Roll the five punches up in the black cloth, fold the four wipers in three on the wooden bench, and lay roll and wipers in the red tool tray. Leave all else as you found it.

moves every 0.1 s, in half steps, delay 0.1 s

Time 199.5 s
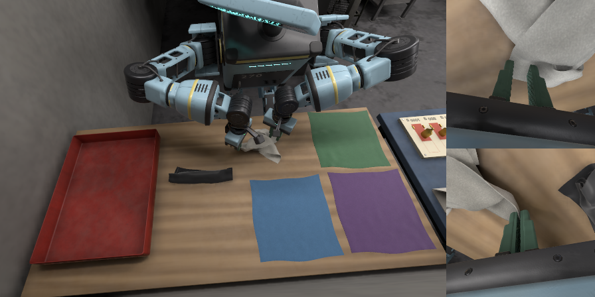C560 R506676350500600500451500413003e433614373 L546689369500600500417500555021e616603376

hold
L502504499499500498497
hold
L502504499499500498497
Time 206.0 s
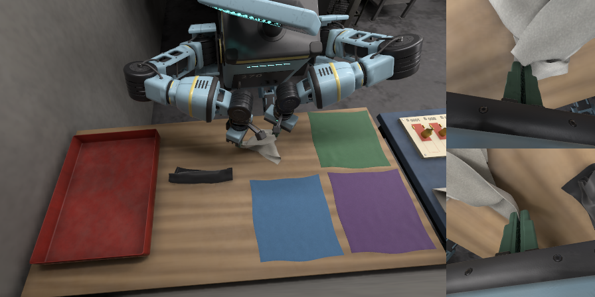C560 R507673352500600500453500412003e434612373 L547684370500600500420500560003e619602377

R511462524504494500500 L518450502502514499500e522476520
R512462526506494500500 L517450505504514499500
R510462526509494501500 L515450507504514499500
R509462524509496501500 L517452511504514500500e527502509
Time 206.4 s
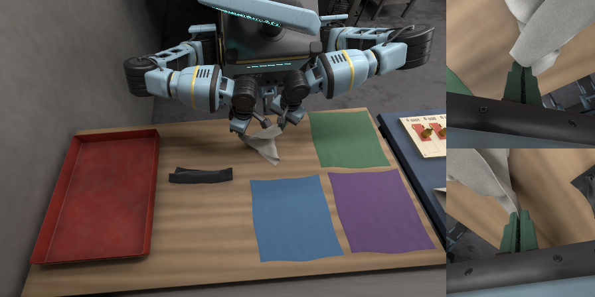C560 R510664358500600503458503409003e435608374 L551673371500600501427499568003e624597381

R509462524509496501500 L517452513507512502500e531514503
R510462526509496501500 L517452513509512501500e525512504
R510462526509494501500 L516452513509512501500e519498510
R509462524511494500500 L514454516511512500500
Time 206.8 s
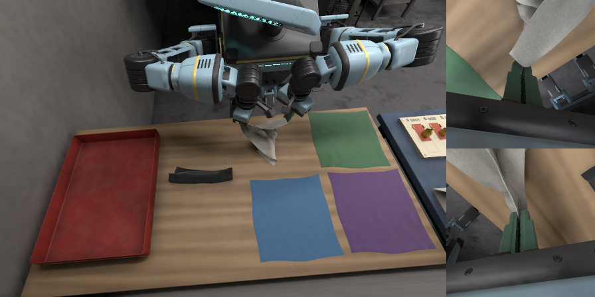C560 R512656364499600510461509408003e437605374 L555662373499600506434495575003e630598383

R509460524511496500500 L515452518511512502500
R509462524511496500500e510478505 L517454517511512502500
R510460526510496498500 L517452517511512502500
R508462527510496498500 L516452520511510502500
